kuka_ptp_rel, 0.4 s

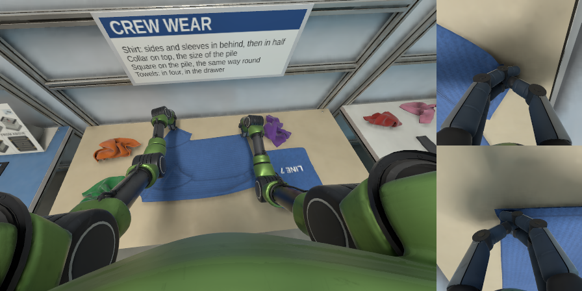R joints 3 15 81 10 -57 165, 631 -230 814, 0 1 -100, -98 -17 0, 0, tips 0 11 138, 12 -7 141, -12 -7 141. L joints 3 36 48 12 -45 162, 738 238 812, 0 0 -100, 99 -17 0, 0, tips 0 -10 138, 12 9 141, -12 7 141. Torso joints 650. Base. Head -6 60. Camera 100 -7 1639, 49 -5 -87, -10 -100 0

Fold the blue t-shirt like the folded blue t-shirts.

R: PTP_REL {A1 -0.10, A2 -0.54, A3 3.86, A4 -0.63, A5 -3.24, A6 0.72}
L: PTP_REL {A1 -0.08, A2 -2.28, A3 7.75, A4 -1.04, A5 -5.28, A6 1.52}
L: GRIP(0.1)
